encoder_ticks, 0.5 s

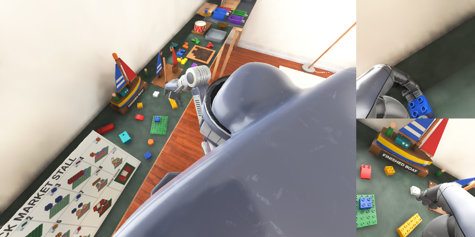R joints 86 12 -52 123 28 -96 -20, 379 -338 204, 0 0 -100, 100 0 0, 96, tips 15 -12 123, 21 106 124, 4 106 125, -13 107 122, -28 104 102. L joints 85 36 -67 63 58 -47 -23, 472 497 22, 7 -16 -98, -97 -24 -3, 25, tips 15 -27 124, 23 -67 125, 6 -67 125, -10 -40 63, -21 -40 57. Torso joints 630. Base. Camera 78 -48 724, 34 -37 -87, -73 -68 0
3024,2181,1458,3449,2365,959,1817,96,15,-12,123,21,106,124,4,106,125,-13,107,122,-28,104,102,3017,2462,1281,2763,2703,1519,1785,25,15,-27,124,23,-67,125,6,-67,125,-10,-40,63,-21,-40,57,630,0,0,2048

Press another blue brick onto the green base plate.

3024,2182,1458,3449,2365,959,1817,96,15,-12,123,21,106,124,4,106,125,-13,107,122,-28,104,102,3044,2511,1270,2886,2674,1425,1900,11,20,-65,106,21,-46,118,5,-45,116,-10,-41,58,-21,-40,54,630,0,0,2048
